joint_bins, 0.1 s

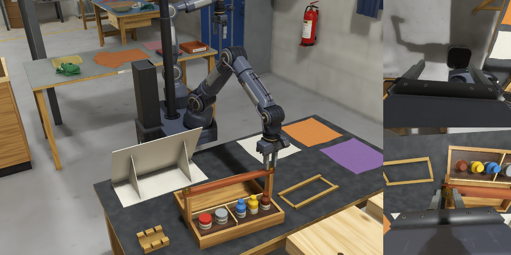R joints 66 22 -22 78 8 61 -3, 130 -694 204, 1 -1 -100, -99 -11 -1, 27. L joints -8 8 3 73 -21 103 7, 408 272 483, 0 0 -100, 0 -100 0, 110. Torso joints 591. Base. Camera -620 -1711 1060, 33 81 -48, 92 -40 -4

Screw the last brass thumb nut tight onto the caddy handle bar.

125 129 122 128 132 129 156 57 128 128 128 128 128 128 128 255 128 128 128 128
